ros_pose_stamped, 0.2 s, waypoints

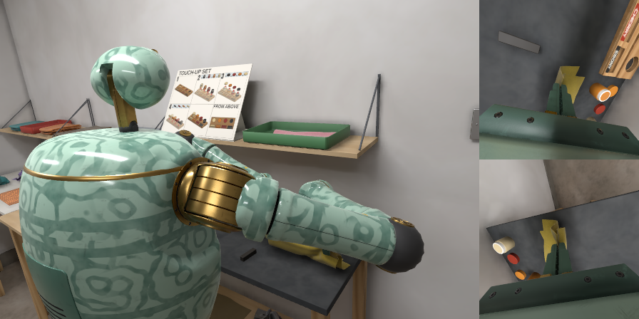R 474 -246 70, 30 0 -95, -95 1 -30, 2. L 476 -61 66, 31 1 -95, 95 0 31, 2. Base. Camera -304 -580 613, 74 61 -28, 61 -79 -9
right_pose: {position: {x: 0.4744, y: -0.2460, z: 0.0698}, orientation: {x: -0.697, y: 0.701, z: -0.110, w: 0.107}}
right_gripper: {position: 0.0021}
left_pose: {position: {x: 0.4761, y: -0.0613, z: 0.0658}, orientation: {x: 0.699, y: 0.697, z: 0.114, w: 0.110}}
left_gripper: {position: 0.0022}
base: {forward: 0.0000, left: 0.0000, turn_left: 0.000}

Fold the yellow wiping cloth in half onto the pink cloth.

right_pose: {position: {x: 0.4619, y: -0.2457, z: 0.0555}, orientation: {x: -0.698, y: 0.702, z: -0.102, w: 0.101}}
right_gripper: {position: 0.0000}
left_pose: {position: {x: 0.4637, y: -0.0610, z: 0.0516}, orientation: {x: 0.704, y: 0.702, z: 0.076, w: 0.074}}
left_gripper: {position: 0.0000}
base: {forward: 0.0002, left: 0.0003, turn_left: 0.000}
